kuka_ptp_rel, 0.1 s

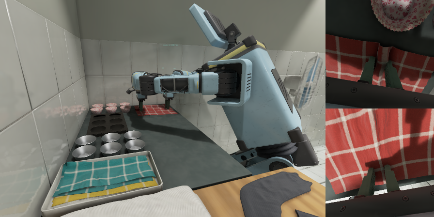R joints 118 6 -92 79 86 -86 18, 529 28 14, 1 0 -100, 82 -57 0, 21. L joints 116 25 -87 65 -96 88 -85, 644 188 13, 0 0 -100, 82 -58 0, 22. Torso joints 319. Base. Camera -128 909 357, 59 -75 -30, -78 -63 3

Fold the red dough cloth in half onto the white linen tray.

R: PTP_REL {A1 0.04, A2 -0.04, A3 -0.07, A4 0.14, A5 -0.13, A6 0.00, A7 0.20}
R: GRIP(21.0)
L: PTP_REL {A1 0.00, A2 -0.09, A3 0.00, A4 -0.15, A5 -0.01, A6 -0.01, A7 -0.05}
L: GRIP(21.0)
